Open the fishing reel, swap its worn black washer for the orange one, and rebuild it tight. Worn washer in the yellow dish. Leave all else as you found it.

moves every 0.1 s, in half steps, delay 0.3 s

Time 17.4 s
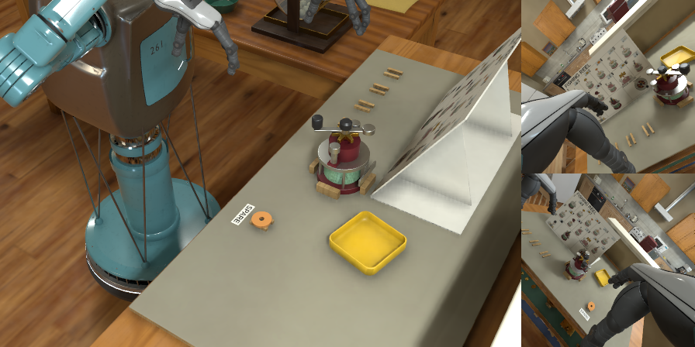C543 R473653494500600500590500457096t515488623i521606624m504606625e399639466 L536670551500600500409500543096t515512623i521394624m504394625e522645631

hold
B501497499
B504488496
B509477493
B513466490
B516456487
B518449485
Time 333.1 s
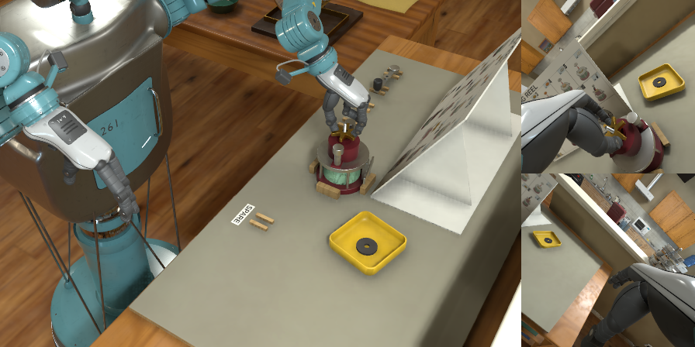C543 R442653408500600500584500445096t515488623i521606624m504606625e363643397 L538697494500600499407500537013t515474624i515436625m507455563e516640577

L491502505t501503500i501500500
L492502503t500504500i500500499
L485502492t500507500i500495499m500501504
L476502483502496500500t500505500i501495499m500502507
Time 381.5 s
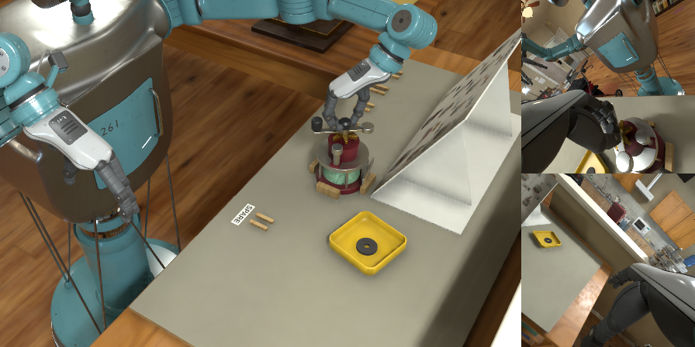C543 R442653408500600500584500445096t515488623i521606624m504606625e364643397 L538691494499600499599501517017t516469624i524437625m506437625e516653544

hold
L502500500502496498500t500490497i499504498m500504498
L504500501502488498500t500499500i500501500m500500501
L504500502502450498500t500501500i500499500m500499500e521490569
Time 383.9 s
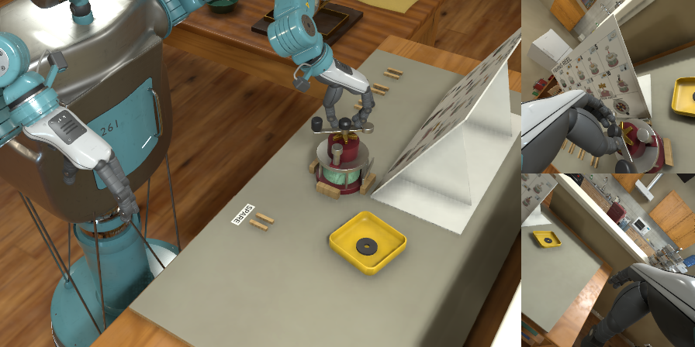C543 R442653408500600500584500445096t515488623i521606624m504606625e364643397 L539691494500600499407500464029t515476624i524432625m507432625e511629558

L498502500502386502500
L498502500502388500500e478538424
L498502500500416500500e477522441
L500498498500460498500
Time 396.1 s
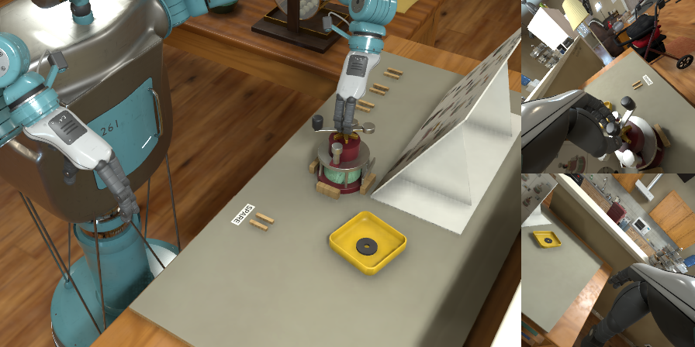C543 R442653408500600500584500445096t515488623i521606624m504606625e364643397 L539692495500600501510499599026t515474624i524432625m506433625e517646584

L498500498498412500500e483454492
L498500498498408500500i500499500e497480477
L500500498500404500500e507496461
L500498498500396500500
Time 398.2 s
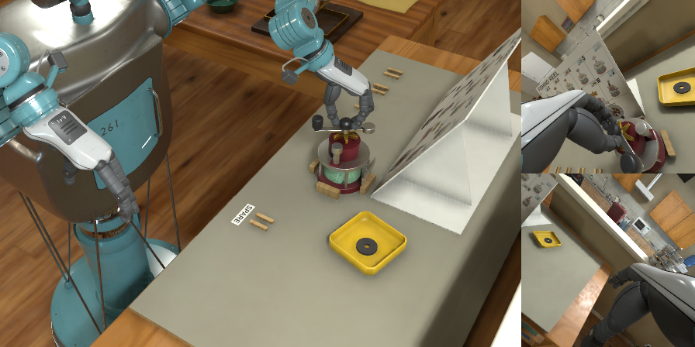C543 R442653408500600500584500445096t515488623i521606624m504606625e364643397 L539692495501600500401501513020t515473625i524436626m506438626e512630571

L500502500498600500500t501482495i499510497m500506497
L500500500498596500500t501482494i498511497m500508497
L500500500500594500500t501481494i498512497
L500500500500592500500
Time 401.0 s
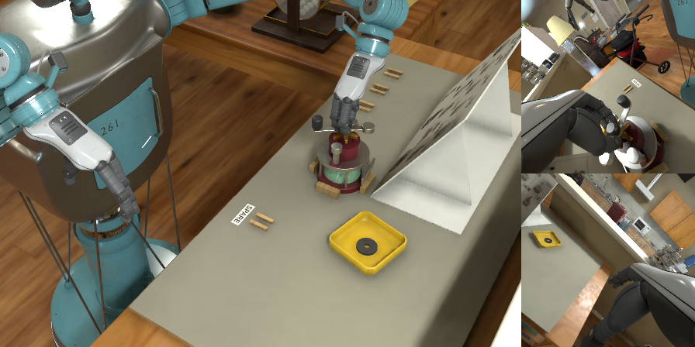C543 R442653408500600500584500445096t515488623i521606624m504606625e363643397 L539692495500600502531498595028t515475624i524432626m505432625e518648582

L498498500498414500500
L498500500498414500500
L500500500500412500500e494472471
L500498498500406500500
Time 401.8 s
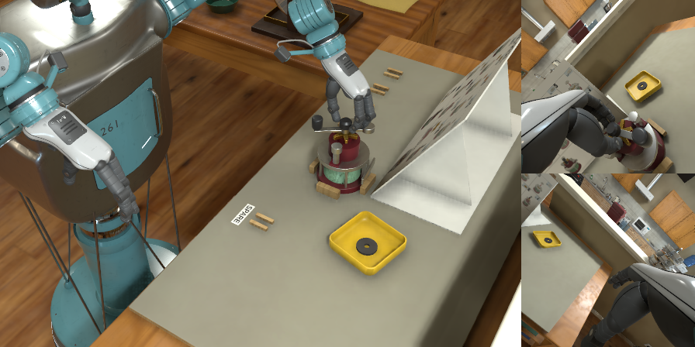C543 R442653408500600500584500445096t515488623i521606624m504606625e364644397 L538692495499600500414499551029t515475624i523431625m507431625e512630578

L498502498500410500500e485490411
L498500498502446500500
L498500500
hold
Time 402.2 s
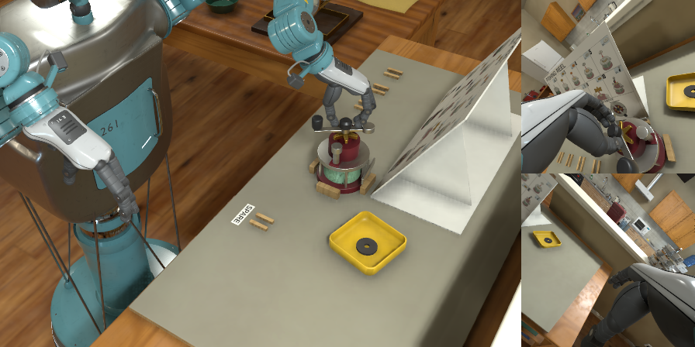C543 R442653408500600500584500445096t515488623i521606624m504606625e364643397 L539692495500600499402500479029t515475624i523431625m507431625e509625559

hold
hold
hold
hold
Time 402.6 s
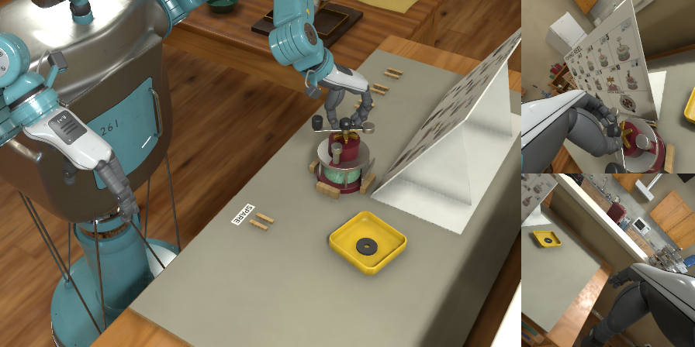C543 R442653408500600500584500445096t515488623i521606624m504606625e364643397 L539692495500600500407500464029t515475624i523431625m507431625e508625556

Lt500496500i500503500m500504500
Lt500494500i500504500m500505500
Lm500505500
L500500500500502500500t500500499i500504500m500505500
Li500504500m500505500
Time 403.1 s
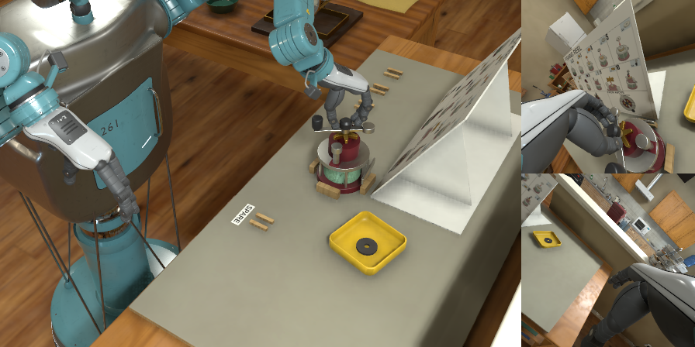C543 R442653408500600500584500445096t515488623i521606624m504606625e364643397 L538692495500600500407500465026t515473624i523433625m507433625e508625556

L500500500500506500500t500501500i500504500m499500500
L500500500500516500500i500504500m500499499
L498500500500534500500t500498500i500500499m500502499
L500500500498550500500t501489497i499504498m500507498
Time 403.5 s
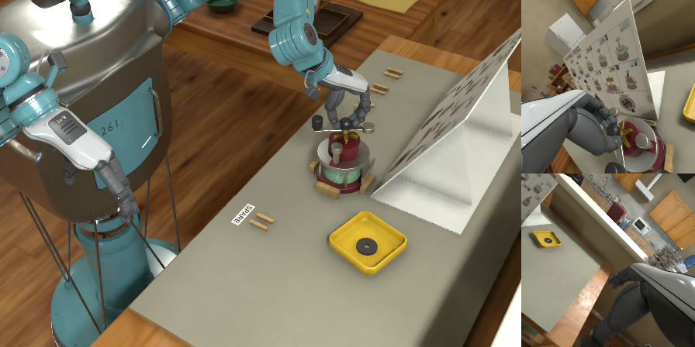C543 R442653408500600500584500445096t515488623i521606624m504606625e364643397 L539692495500600500406500466021t515473624i523437625m507438626e508625557

L500502500500556500500t502483495i499507497m500510497e507504553
L500502500500558500500i499508498
L500500500500558500500t500485496i499508498
L500500500500556502500t500484496
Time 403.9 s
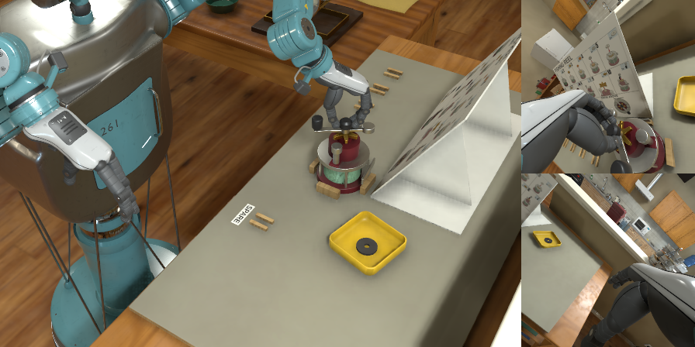C543 R442653408500600500584500445096t515488623i521606624m504606625e364643397 L539692495500600500400500493019t516472624i523438625m506439625e510626566

L500500500500556502500m499509497
L500500500500556500500t500483495i499508498e504518547
L500500502498556500500m499509496
L500502502500556500500t500482494
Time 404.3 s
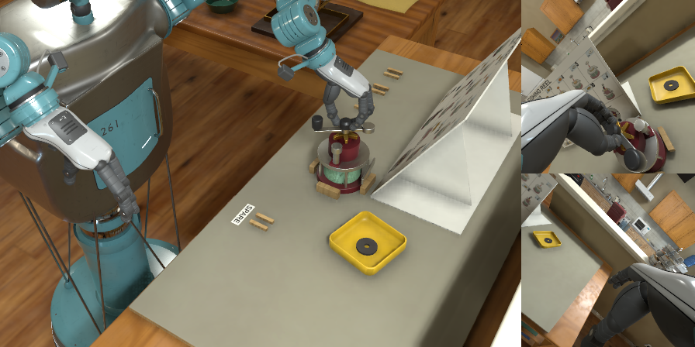C543 R442653408500600500584500445096t515488623i521606624m504606625e364643397 L539692495500600500406500534017t516471624i524439625m507439625e512630577

L500502502500558500500i498509497m500509496
L500500500500558500500t500481493i498510496m500510495
L500500500500556502500t500479493i498511496m500511495
L500500500500556502500e506524513
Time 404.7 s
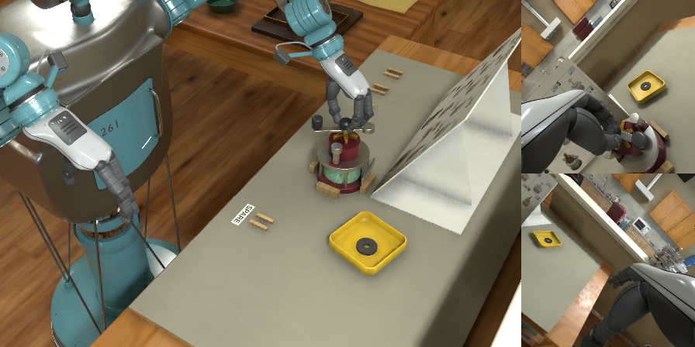C543 R442653408500600500584500445096t515488623i521606624m504606625e364644397 L539692495501600500428500569017t516471624i524439625m506440625e513635585

L500500502500558500500t499483495i498509497m499509496
L500500502500558498500t498486496i499507498m499507497
L500500502500558500500t498484495i498509497m500508496
L500500502500558500500t498482494i498510497m500509496
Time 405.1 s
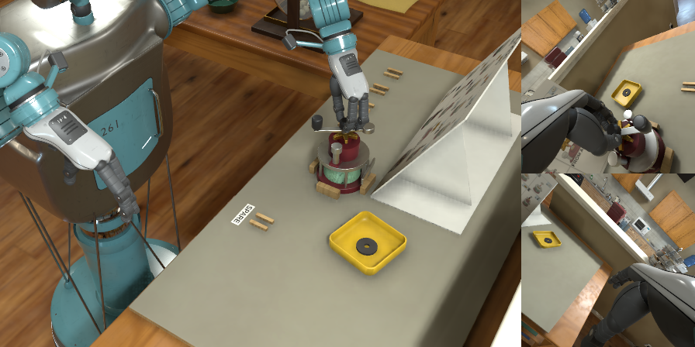C543 R442653408500600500584500445096t515488623i521606624m504606625e364643397 L539692495499600499462500592017t517471624i524439625m507440625e514641588

L500500500500558500500t497480493i498512496m500511495
L500500502500554498500e512518469
L500500502500482500500
Lt495480493
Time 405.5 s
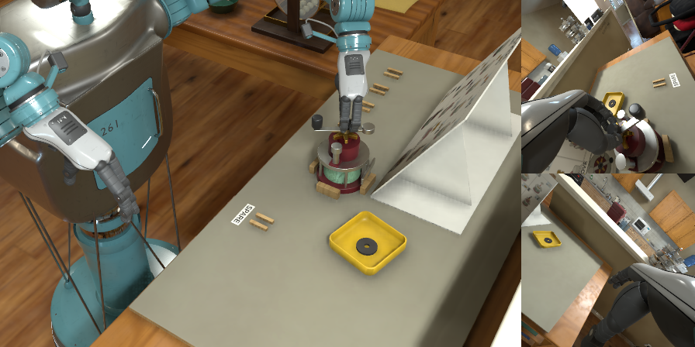C543 R442653408500600500584500445096t515488623i521606624m504606625e364643397 L539692495499600499502501600017t518470624i523438625m506440625e517647585

hold
L500500500
hold
Lt499489497i499506498m500506498
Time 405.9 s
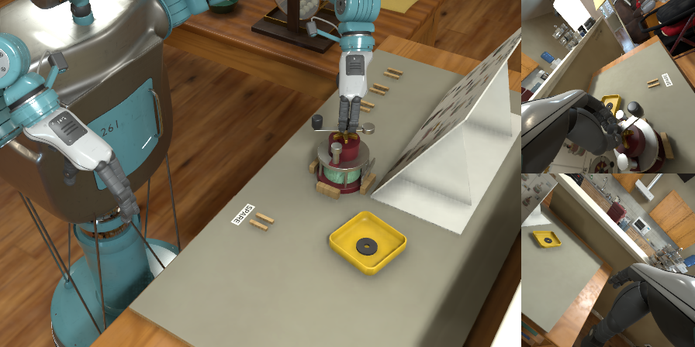C543 R441653408500600500584500445096t515488623i521606624m504606625e364644397 L539692495499600499499501600016t516470624i524438625m506440625e517646586

L500500502502498498500t500499500i500501500m500501500
Lt500501500i500499500m500499500
L500500500502500498500t500501500i500498500m500499500
L500494500t500502500i500498500m500498500
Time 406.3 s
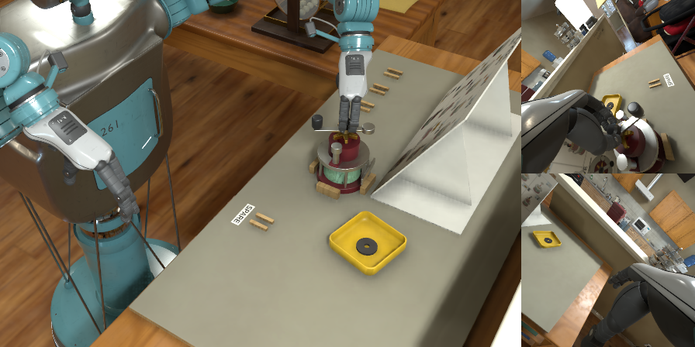C543 R442653408500600500584500445096t515488623i521606624m504606625e364644397 L539692495499600499499501600017t516471624i524438625m506440625e516646586

L500480500t500502500i500498500m500498500
L500464500t499508500i500492500m500489500
L500452500t499508500i500491500m500488499
L498446502500498500500m500491500
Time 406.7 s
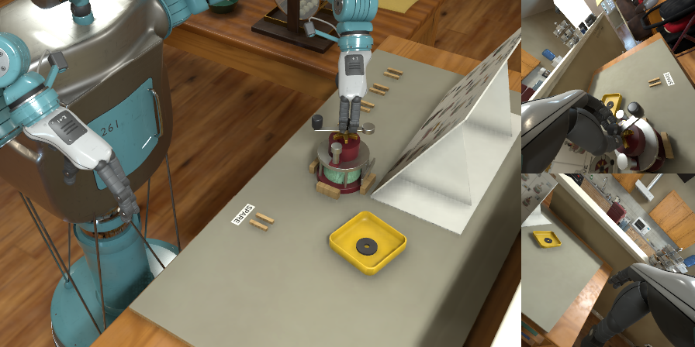C543 R442653408500600500584500445096t515488623i521606624m504606625e364644397 L539691495500600501499499600022t516473624i524435626m506437626e516645586

L495440505500490500500
L487444521500476500500t500501500e483468524
L472448545500452500500e468462558
L459462565500434500500e460466575
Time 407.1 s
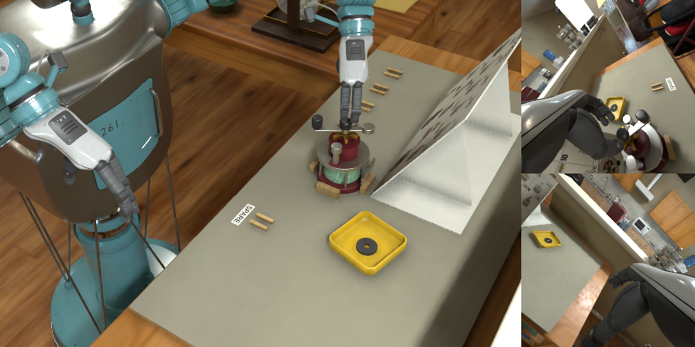C543 R442653408500600500584500445096t515488623i521606624m504606625e364644397 L538681495500600500497500600039t515480624i524426626m506426625e515641586

L452480576500430500500e457480579
L449494580500430502500e464500572
L449500580500428502500e474514559
L454498573500434500500e484520542
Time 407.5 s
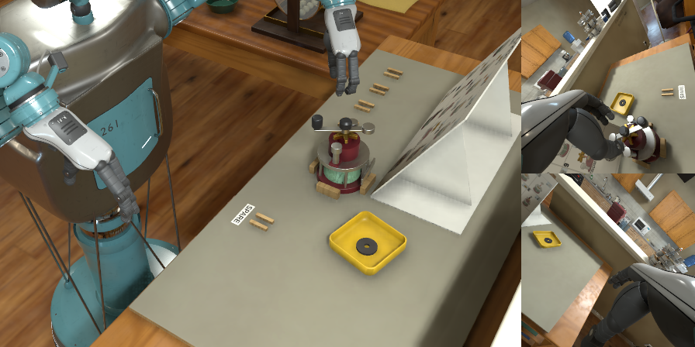C543 R441653408500600500584500445096t515488623i521606624m504606625e364643397 L532671505501600500461500592041t515481624i524426626m506425626e507635600

L464500558502448500500e493516521
L477500537502466502500e497508510
L490500517502484502500e500502502
hold
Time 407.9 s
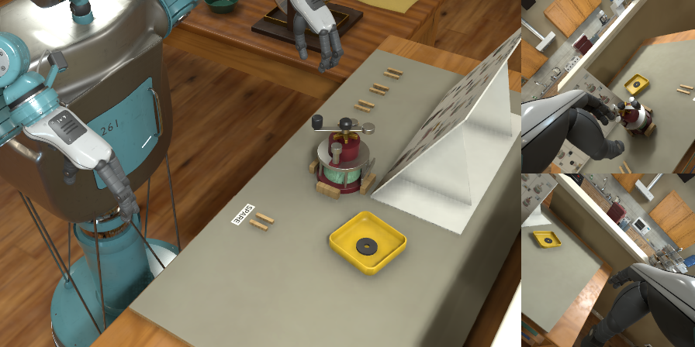C543 R441653408500600500584500445096t515488623i521606624m504606625e364643397 L522671521501600499423501564041t515481624i524426626m506425626e503639610

hold
hold
hold
hold
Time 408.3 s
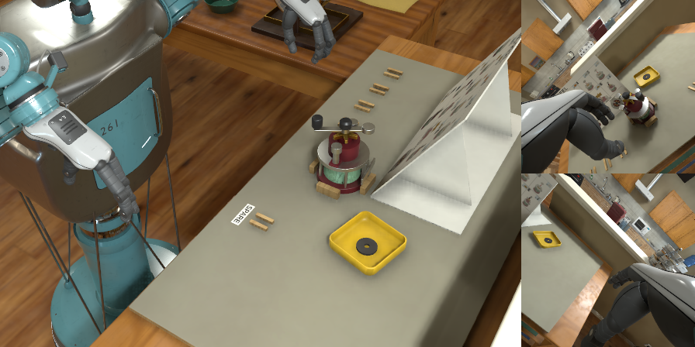C543 R442653408500600500584500445096t515488623i521606624m504606625e364643397 L520671525500600500416500555041t515481624i524426626m506425626e503639610

hold
hold
L498500500
hold
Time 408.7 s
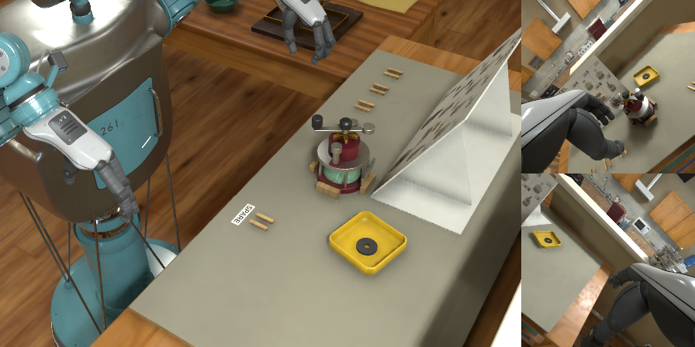C543 R442653408500600500584500445096t515488623i521606624m504606625e364643397 L520671525500600500416500555041t515481624i524426626m506425626e503639610

hold
hold
hold
hold
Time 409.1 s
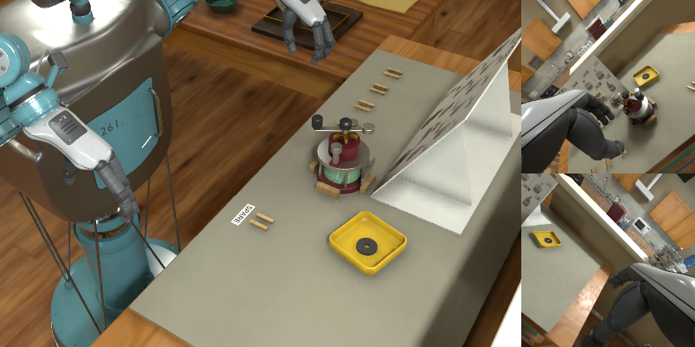C543 R442653408500600500584500445096t515488623i521606624m504606625e364643397 L519671525500600500416500555041t515481624i524426626m506425626e503639610

done
